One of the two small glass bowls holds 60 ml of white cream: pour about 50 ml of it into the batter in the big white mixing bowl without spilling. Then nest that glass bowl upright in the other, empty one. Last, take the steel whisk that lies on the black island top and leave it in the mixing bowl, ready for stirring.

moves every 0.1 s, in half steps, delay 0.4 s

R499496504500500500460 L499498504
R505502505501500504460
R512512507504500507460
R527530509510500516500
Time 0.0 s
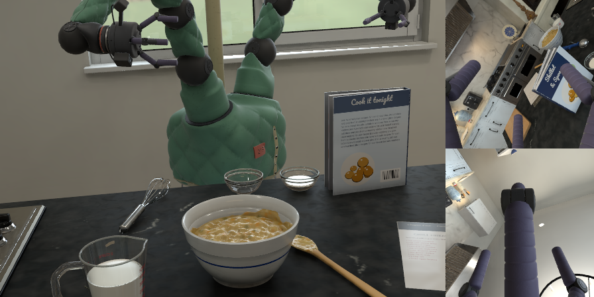C518 R471535573598507483517509598102e447486650 L613532652450507414423542548102e583491758

R541548514515500525460
R558566518518498535466
R572582522518496543500
R579592524517494549500
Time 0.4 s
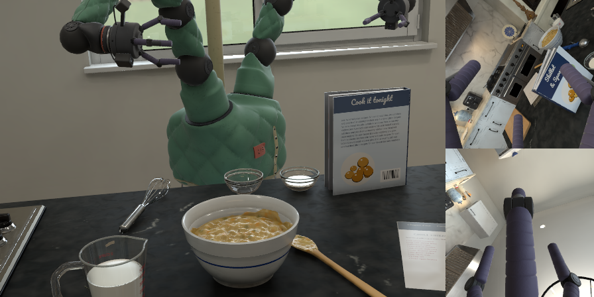C518 R472536574598510483516508598082e447486651 L613532652450507414423542548102e583491758

R581596526514492552500
R582598528508490552500
R581598526501488551500 L499496502
R581598526496484549500
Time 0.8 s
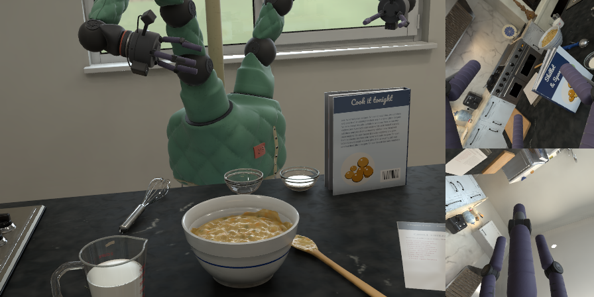C518 R482548576594531487514501599042e450484654 L613532652450507414423542548102e583491758

R581596526492482548500
R583596523487480545500
R583594523482480542500
R583594523479478539500
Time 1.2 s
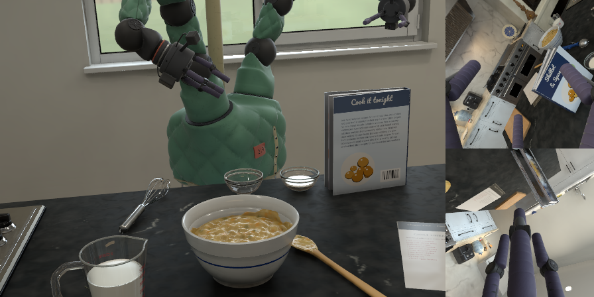C518 R499568581579561495506500600038e453482656 L613532652450507414423542548102e583491758

R583594523476478535500
R583594523475476531500
R585594523472476528500
R580588522473476522500
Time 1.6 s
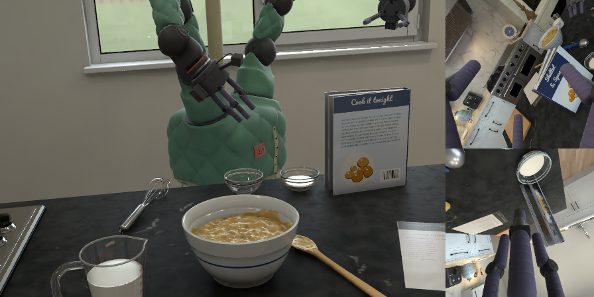C518 R513585584561579498493508599038e456484653 L613532652450507414423542548102e583491758

R572580520474478517500
R556564516478482512500
R540546512483488507500
R523526508490494503500
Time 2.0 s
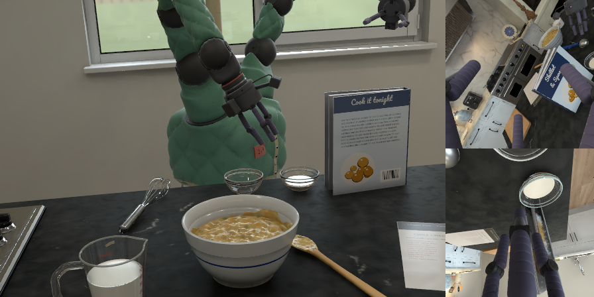C518 R527602588547588493476520595038e462488644 L613532652450507414423542548102e583491758

hold
R503502503498498501500
hold
hold
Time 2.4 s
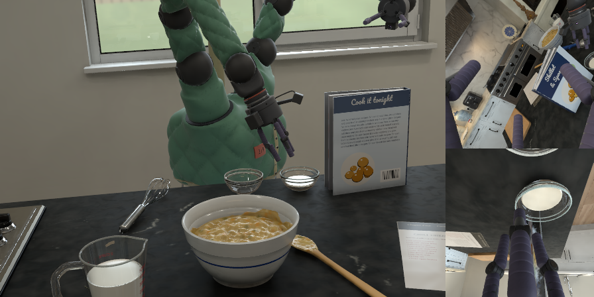C518 R536611589543589488467529590038e468491639 L613532652450507414423542548102e583491758

hold
hold
hold
R497494503
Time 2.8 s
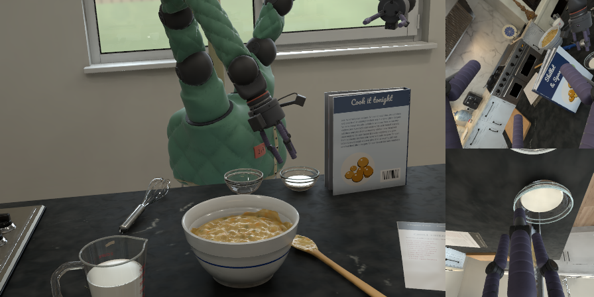C518 R536612590543589487466529589038e469492639 L613532652450507414423542548102e583491758

hold
R497494503
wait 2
R494510502
R491524498
R486544495
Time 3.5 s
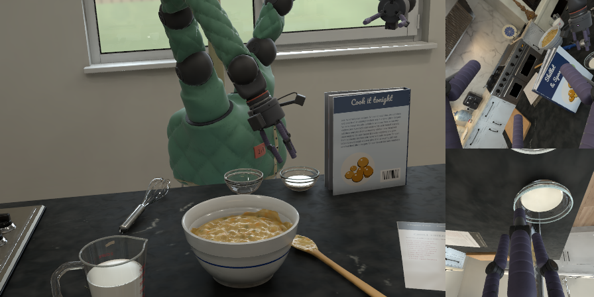C518 R536611590543589487466529589038e469491639 L613532652450507414423542548102e583491758

R485554491
R494558491
R500554494
R509542495
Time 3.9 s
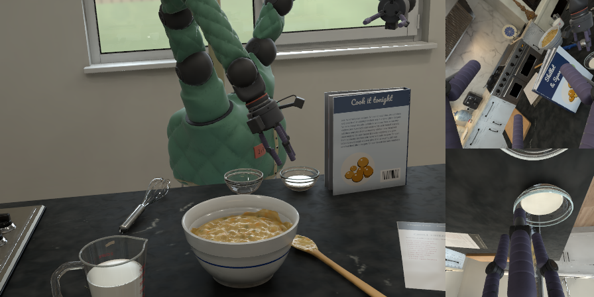C518 R535614590543589487466529589038e469492638 L613532653450507414423542548102e583491758

R510532499
R508518500
hold
hold
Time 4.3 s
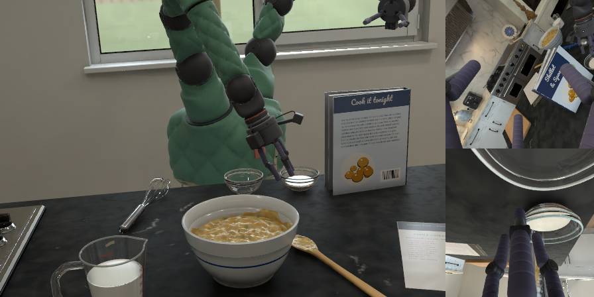C518 R535625588543589488466529589038e472499631 L613532652450507414423542548102e583491758

hold
R499496502500502500462
hold
hold
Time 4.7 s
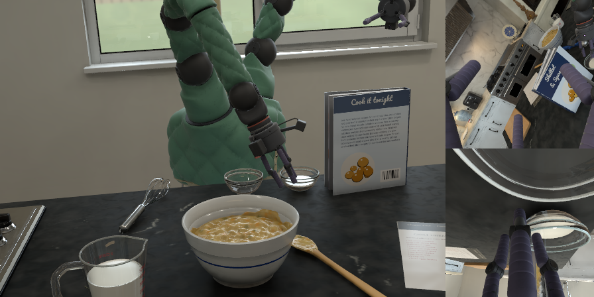C518 R536628587543589487466529589038e473501630 L613532652450507414423542548102e583491758

hold
hold
hold
hold
hold
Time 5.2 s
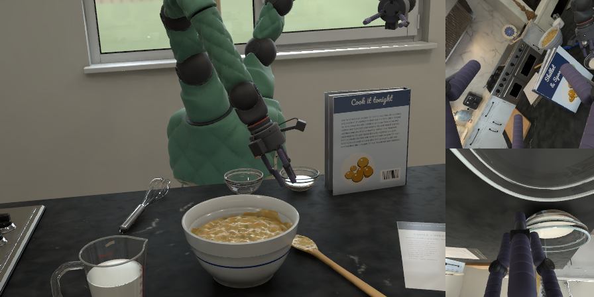C518 R536627588543589487466529590013e473501630 L613532652450507414423542548102e583491758

R499494502
R498482501500498500500
R500466500
R499442496500496500500
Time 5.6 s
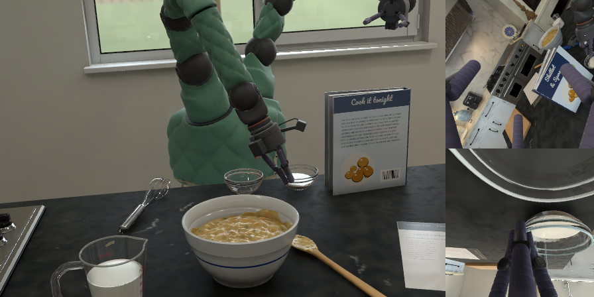C518 R536628588543590487466529590007e473501630 L613532652450507414423542548102e583491758

R494424491500498500500
R480418464499506498500
R465420437501518498500
R449430408502528499500
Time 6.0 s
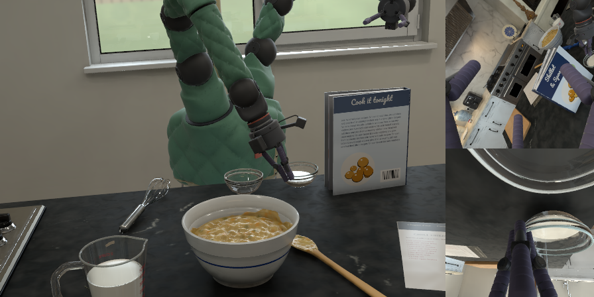C518 R536625587543590487465529589007e473500630 L613532652450507414423542548102e583491758

R440440392500534500500
R434448385500536500500
R434448383500538500500
R433446381500540500500
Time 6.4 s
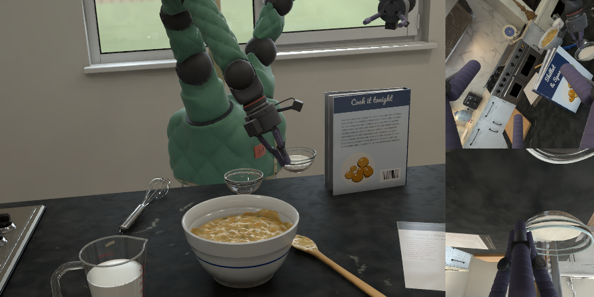C518 R532612580542589485470529591006e469494635 L613532653450507414423542548102e583491758

R433446381498540501500
R433448381498540501500
R430452384499540502500
R425458383497540505500
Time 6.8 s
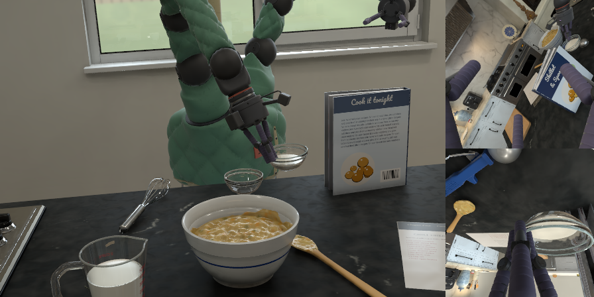C518 R520602558537590476493529596007e465493634 L613532652450507414423542548102e583491758

R422464384496538507500
R416470388496538509500
R412476389495538512500
R410482394495538514500
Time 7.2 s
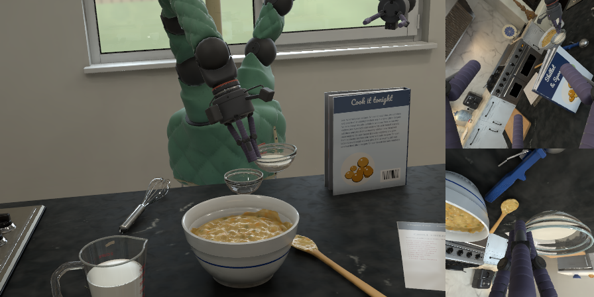C518 R510595540531590469512529595007e465495630 L613532652450507414423542548102e583491758

R413486399496536516500
R423488413496530516500
R435488428495526514500
R453490448496520509500
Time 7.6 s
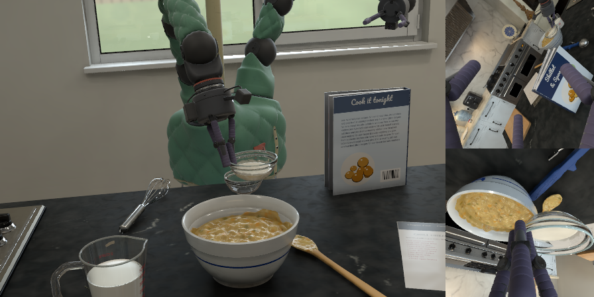C518 R496591520518591462531532589006e465501623 L613532652450507414423542548102e583491758

R468492467497514505500
R483494484
R492494494499502502500
R498494501
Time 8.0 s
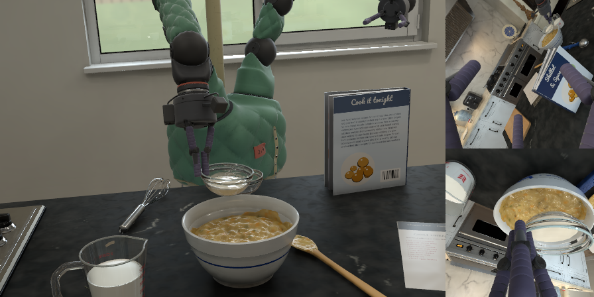C518 R482590503501591458545537581006e467511613 L613532652450507414423542548102e583491758

hold
hold
R501494504499500498500
hold
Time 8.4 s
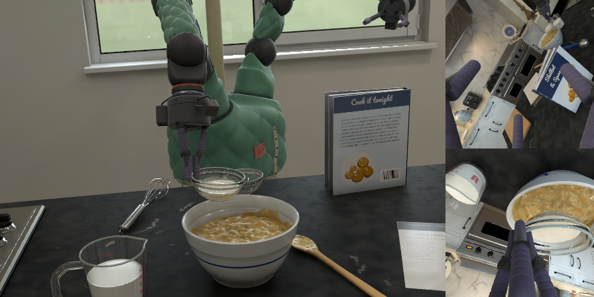C518 R480590501499591458547538580006e467513611 L613532652450507414423542548102e583491758

hold
hold
hold
hold
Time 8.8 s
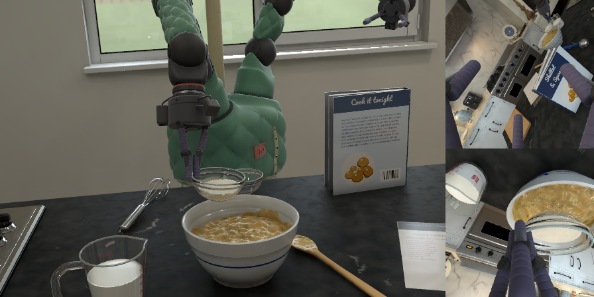C518 R480590501499591458547538580006e467513611 L613532652450507414423542548102e583491758

hold
R502494501498498509500
R504494499499498519500
R508494498500496531500
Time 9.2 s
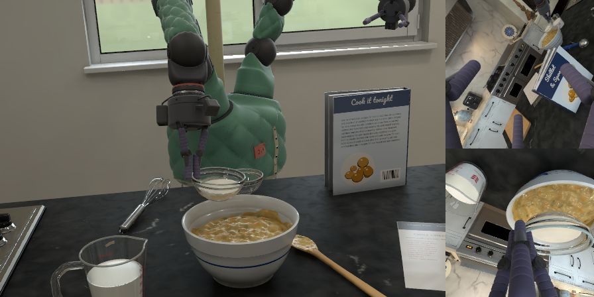C518 R480590501499591458547538580006e467513611 L613532652450507414423542548102e583491758

R510494497502494537500
R511494495501494543500
R513492494501494543500
R514492496501496541500
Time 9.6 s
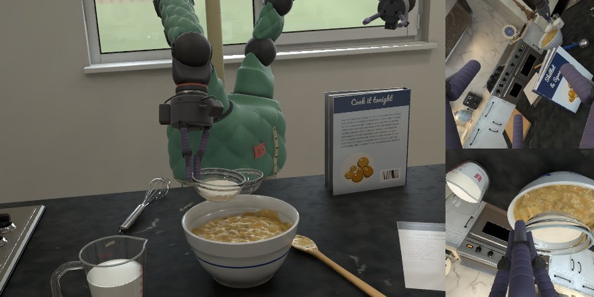C518 R480590500491590458542542580006e470514610 L612532652450507414423542548102e583491758

R514490498500496537500
R513488501498498532500
R513486503499498527500
R511484503498500523500
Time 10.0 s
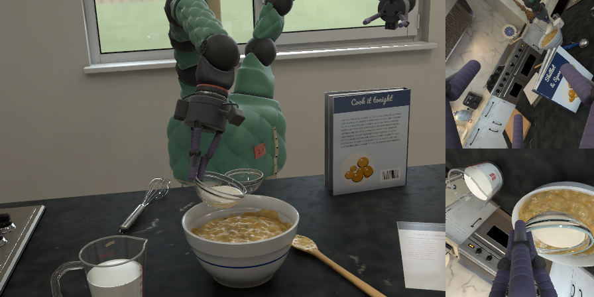C518 R482590499471586458528550582006e477519608 L613532652450507414423542548102e583491758

R514484505498500523500
R512484505498500523500
R514484505498500523500
R514484505498500523500
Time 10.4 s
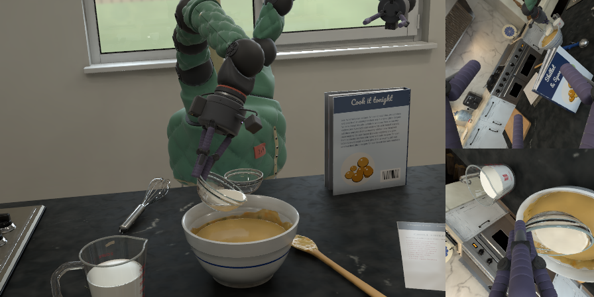C518 R484588498458580457518554582006e482521606 L613532652450507414423542548102e583491758

R514486505497500521500
R512484505497500521500
R512486505497500519500
R510488506498500515500
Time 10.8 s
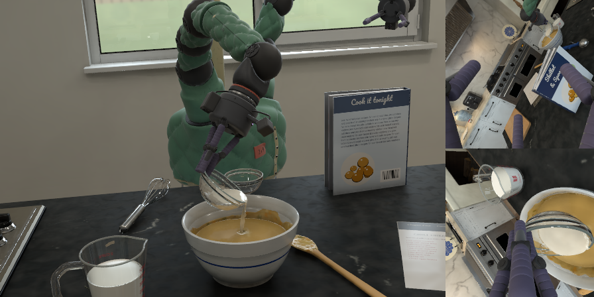C518 R487586499447573457511557582006e486524606 L613532652450507414423542548102e583491758

R508490506497500511500
R505492505498500509500
R503492505500500506500
R503492503500500506500
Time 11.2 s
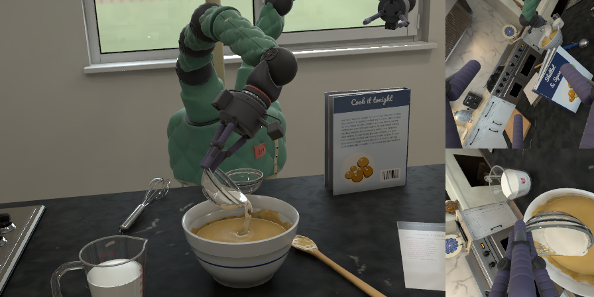C518 R489585499438565456503559581006e492527605 L613532652450507414423542548102e583491758

R503492503500500506500
R503492503500500506500
R505494505500500506500
R505492505498500507500
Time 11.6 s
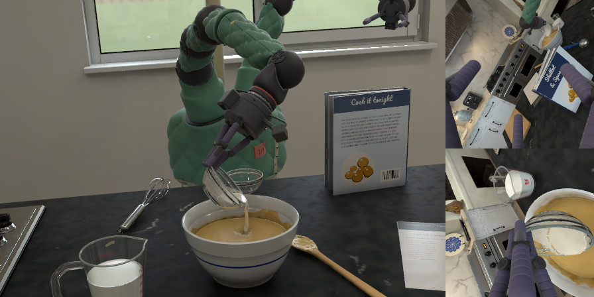C518 R490584499435562455501559581006e493528605 L613532652450507414423542548102e583491758

R505492505498500507500
R503492505500500506500
R503492505499500504500
hold
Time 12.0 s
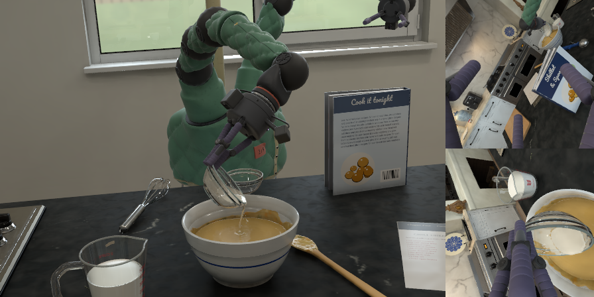C518 R491584499433559455498559581006e495530604 L613532652450507414423542548102e583491758

hold
hold
hold
hold
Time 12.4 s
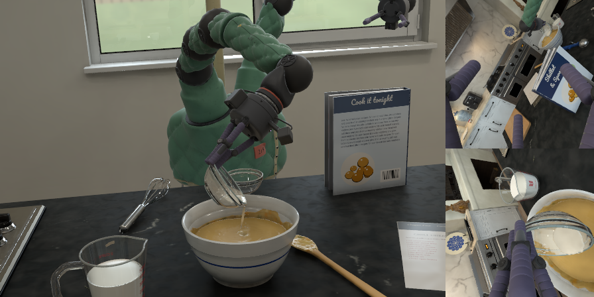C518 R491583499431557455496560580006e496530604 L613532652450507414423542548102e583491758

hold
hold
R500494506
hold
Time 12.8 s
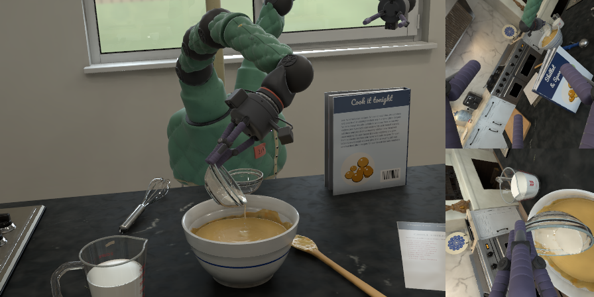C518 R491583499431556455496560580006e496530604 L613532652450507414423542548102e583491758

hold
hold
hold
R499496502
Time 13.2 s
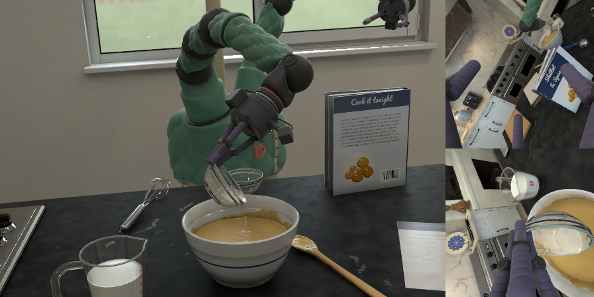C518 R491583499431556455496560580006e495530604 L613532652450507414423542548102e583491758

R495498503500500494500
R488500503502500483500
R480504501502500470500
R473508501504500460500
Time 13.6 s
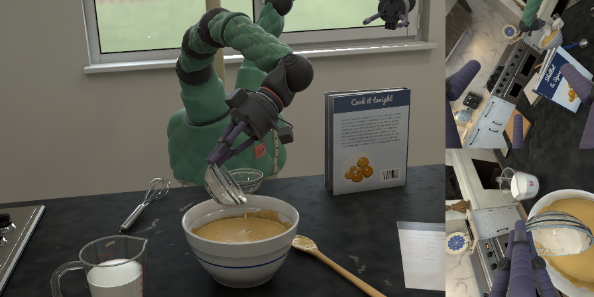C518 R491583499431556455496560580006e496530604 L613532652450507414423542548102e583491758

R469512502504500453500
R469512502504500451500
R471512501504500451500
R476510502504500451500
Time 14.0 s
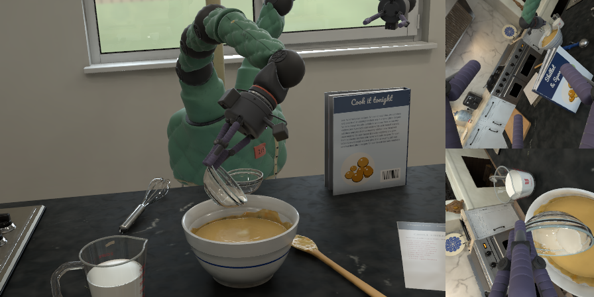C518 R489585499439566456505559581006e491526605 L613532652450507414423542548102e583491758

R480508501503500449500
R482506503503500449500
R485504506504498451500
R490502515504496453500
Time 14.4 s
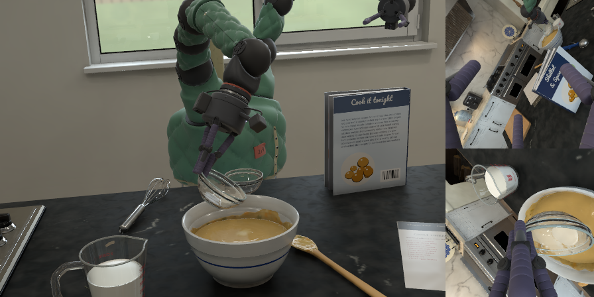C518 R484588499461582458521553582006e481521607 L613532652450507414423542548102e583491758

R503502541505488457500
R516502568505480464500
R531504599505472474500
R539504622506466482500
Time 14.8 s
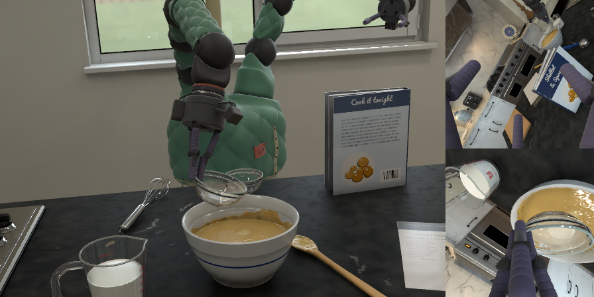C518 R481590499486590460534543584006e472517608 L613532652450507414423542548102e583491758

R542508636505460488500
R543510640504458491500
R538516641504456493500
R534520642504456493500
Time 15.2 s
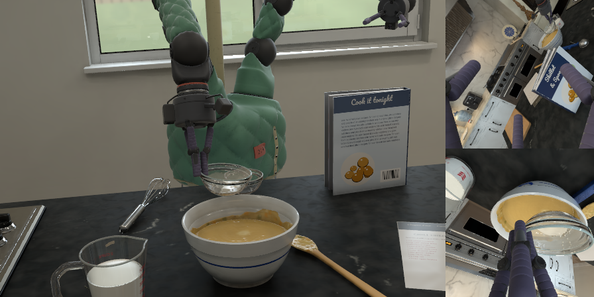C518 R485591513507592461528535589006e465506618 L612532652450507414423542548102e583491758

R529524641503456495500
R526528642503454497500
R524530643502454499500
R522532643502454499500
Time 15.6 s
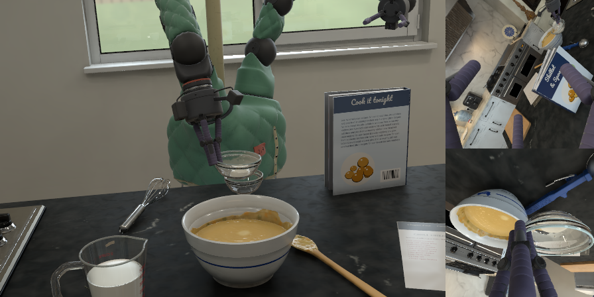C518 R491593533519592465510533594006e462497628 L613532652450507414423542548102e583491758

R522532643502454499500
R521534639502456499500e491480537
R516540624502466501500
R513546604502476499500
